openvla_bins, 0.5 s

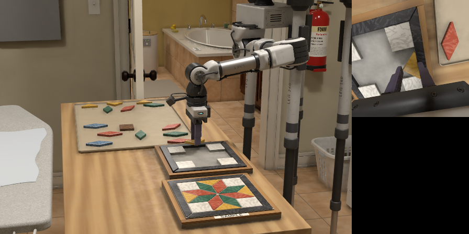R 67 74 1810, 0 96 30, -21 -29 93, 36. Base. Camera 655, 0 -96 -29

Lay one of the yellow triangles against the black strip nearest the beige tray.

128 133 128 130 130 127 71 128 128 128
